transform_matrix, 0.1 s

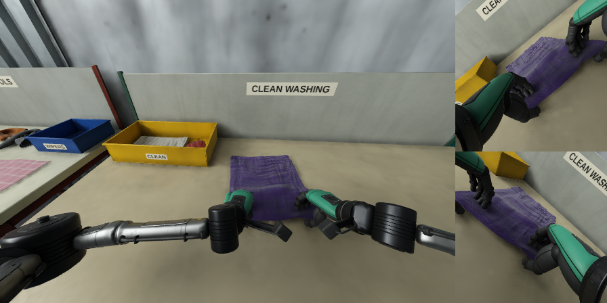R 467 -190 839, 16 14 -98, 94 27 20, 33, tips 15 23 124, 21 70 125, 4 71 125, -13 71 122, -28 73 109. L 451 -18 840, 19 -12 -97, -97 13 -21, 32, tips 16 -24 124, 21 -71 125, 4 -71 125, -12 -71 121, -27 -73 109. Base. Head 6 24. Camera 170 9 1267, 82 9 -56, 10 -100 -2
right matrix: -0.286 0.944 0.164 0.467 0.954 0.266 0.136 -0.190 0.085 0.195 -0.977 0.839; gripper: 0.033; thumb: 0.015 0.023 0.124; index: 0.021 0.070 0.125; middle: 0.004 0.071 0.125; ring: -0.013 0.071 0.122; little: -0.028 0.073 0.109
left matrix: -0.156 -0.969 0.190 0.451 -0.983 0.133 -0.125 -0.018 0.096 -0.206 -0.974 0.840; gripper: 0.032; thumb: 0.016 -0.024 0.124; index: 0.021 -0.071 0.125; middle: 0.004 -0.071 0.125; ring: -0.012 -0.071 0.121; little: -0.027 -0.073 0.109
base: 0.000 0.000 0.000
head: 0.098 0.421

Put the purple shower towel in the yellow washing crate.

right matrix: -0.289 0.937 0.197 0.470 0.954 0.264 0.144 -0.190 0.083 0.229 -0.970 0.837; gripper: 0.025; thumb: 0.015 0.027 0.124; index: 0.021 0.066 0.125; middle: 0.004 0.066 0.125; ring: -0.013 0.066 0.122; little: -0.028 0.068 0.109
left matrix: -0.150 -0.964 0.221 0.454 -0.984 0.125 -0.124 -0.018 0.092 -0.236 -0.967 0.837; gripper: 0.023; thumb: 0.015 -0.028 0.124; index: 0.021 -0.066 0.125; middle: 0.004 -0.066 0.125; ring: -0.012 -0.067 0.121; little: -0.027 -0.068 0.109
